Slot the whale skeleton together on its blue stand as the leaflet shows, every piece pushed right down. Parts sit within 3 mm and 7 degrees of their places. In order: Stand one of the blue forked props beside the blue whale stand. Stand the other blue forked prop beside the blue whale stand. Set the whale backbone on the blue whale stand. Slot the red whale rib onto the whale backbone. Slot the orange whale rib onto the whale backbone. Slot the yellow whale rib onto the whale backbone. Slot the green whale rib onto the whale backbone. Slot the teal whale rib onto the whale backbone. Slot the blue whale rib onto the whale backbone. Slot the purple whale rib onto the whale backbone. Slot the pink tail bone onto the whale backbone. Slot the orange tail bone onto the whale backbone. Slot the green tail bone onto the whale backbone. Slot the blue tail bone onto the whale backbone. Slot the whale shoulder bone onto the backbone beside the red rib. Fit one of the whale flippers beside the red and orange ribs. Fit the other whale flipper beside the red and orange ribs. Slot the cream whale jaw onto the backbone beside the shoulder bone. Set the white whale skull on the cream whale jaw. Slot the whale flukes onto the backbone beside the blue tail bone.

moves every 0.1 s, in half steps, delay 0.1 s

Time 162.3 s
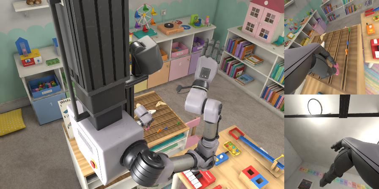C539 R568616460538496592500400496096t515488623i526605624m505606625r484606622l460602603e573719407 L516813542499599489462489408001t515465624i521444626m505455562r488457556l472460551e451764465

hold
hold
L484496495500494500500
L465492490502488499500
L442488483502480499500
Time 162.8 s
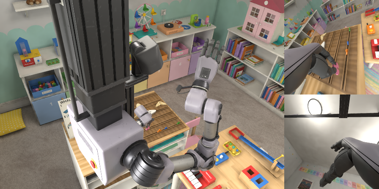C539 R569616460538496592500400496096t515488623i526605624m505606625r484606622l460602603e573719406 L515812542499599489464490407001t515465624i521444626m505455562r488457556l472460551e450764465

L425482476503474501500
L409478471504468501500
L402478469504466501500
L399476467504466501500
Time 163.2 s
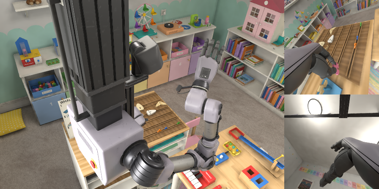C539 R568616460538496592500400496096t515488623i526605624m505606625r484606622l460602603e573719406 L499808537501600492482492402001t515465624i521444626m505455562r488457556l472460551e438765457

L400476469504464501500
L399476467504464501500
L398476466504464501500
L397476466503462503500
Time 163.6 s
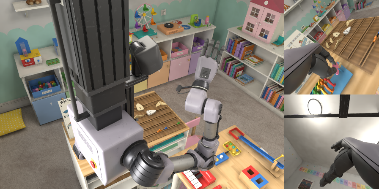C539 R568616460538496592500400496096t515488623i526605624m505606625r484606622l460602603e573719406 L477803530504600496509496400001t515465624i521444626m505455562r488457556l472460551e420763449

L398480464503462503500
L403484466503462503500
L402488464504462505500t503490497i499512495
L405496466504464505500
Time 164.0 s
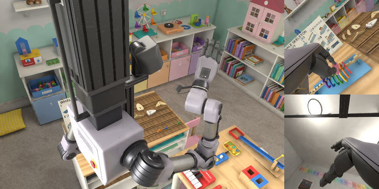C539 R568616460538496592500400496096t515488623i526605624m505606625r484606622l460602603e573719406 L455798522503600500537499407001t515465624i521444626m505455562r488457556l472460551e402756444

L407506465504464505500
L414518469504466505500
L428528473501472504500
L459532484501482502500
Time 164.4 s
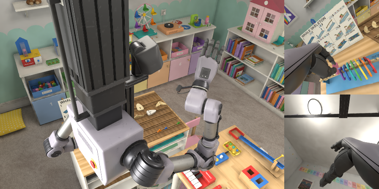C539 R568616460538496592500400496096t515488623i526605624m505606625r484606622l460602603e573719406 L434799515500600504560503420001t515466624i521445625m505455562r488457556l472460551e387746441

L481530494501490502500
L495518497
hold
hold
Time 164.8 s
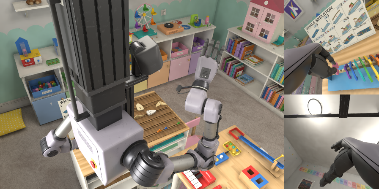C539 R568616460538496592500400496096t515488623i526605624m505606625r484606622l460602603e573719406 L429805513498600504567504426001t515466624i521445625m505455562r488457556l472460551e385744440

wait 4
L502500499
hold
hold
hold
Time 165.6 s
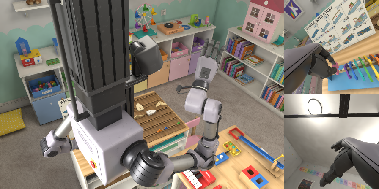C539 R568616460538496592500400496096t515488623i526605624m505606625r484606622l460602603e573719406 L429805513498600504567504426001t515466624i521445625m505455562r488457556l472460551e385744439

L503504503501498502500
L506506504503496501500
L505512503
L500520500
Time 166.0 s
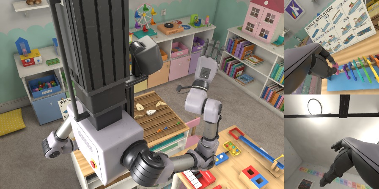C539 R568616460539496592500400496096t515488623i526605624m505606625r484606622l460602603e573719406 L430806513498600505568505427001t515466624i521445625m505455562r488457556l472460551e387746439

L498524501
L500524500
L500522500
L500522500
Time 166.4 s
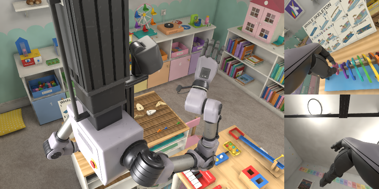C539 R568616460538496592500400496096t515488623i526605624m505606625r484606622l460602603e573719406 L429811513497600505568505427001t515466624i521445625m505455562r488457556l472460551e389747438

L500520500
L500518500
hold
hold
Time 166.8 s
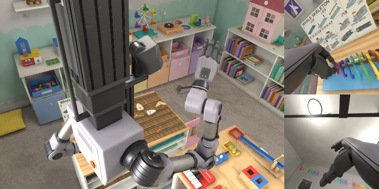C539 R568616460538496592500400496096t515488623i526605624m505606625r484606622l460602603e573719406 L429815514497600505568506427001t515466624i521445625m505455562r488457556l472460551e390748438

hold
Lt502492498i499509497
Lt501497499i500503499
Lt500501500i500499500
hold
Lt500501500i500499500
Lt500501500
Lt500503500i500497500
Lt500507500i501491500m500501503r500501503l500501502
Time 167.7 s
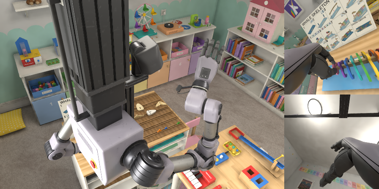C539 R568616460538496592500400496096t515488623i526605624m505606625r484606622l460602603e573719406 L429815514497600505568505427004t515468624i521443626m505455562r488457556l472460551e390748438

Lm500502507r500502506l500502505
Lt500503500m500501508r500502508l501502506
Lm500501507l500501505
Lt500499500m500500505r500500504l500500503
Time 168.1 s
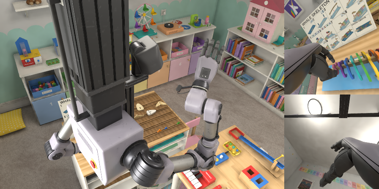C539 R568616460538496592500400496096t515488623i526605624m505606625r484606622l460602603e573719406 L429815514497600505568505427014t515474624i522434626m505457569r489460563l473462556e390748438

L500498500r500500502l500500502
L500486500m500500502
L503472501r500500501
L520466508498508501500
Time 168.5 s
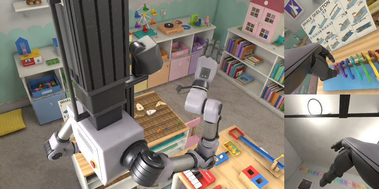C539 R568616460538496592500400496096t515488623i526605624m505606625r484606622l460602603e573719406 L429813514498600505568505427013t515473624i522434626m505457574r489460565l473462559e390748438

L539468517498518501500
L562482524499526498500
L577496530499532498500
L586504533499534498500
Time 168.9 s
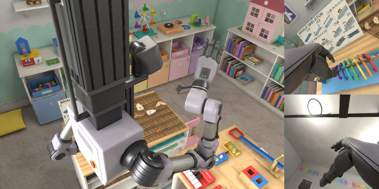C539 R568616460539496592500400496096t515488623i526605624m505606625r484606622l460602603e573719406 L440808518499600504556504418013t515473624i522434626m505457574r489460566l473462559e393750439

L584506534499534498500
L584506534497536499500
L586506533497536499500
L586508533499536498500
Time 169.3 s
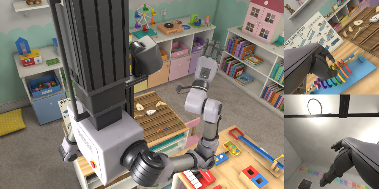C539 R568616460539496592500400496096t515488623i526605624m505606625r484606622l460602603e573719406 L456809524500600503536503407013t515473624i522434626m505457574r489460566l473462559e406758442

L586510531499536498500
L588512531499536498500
L586512533501534497500
L588514531501536497500
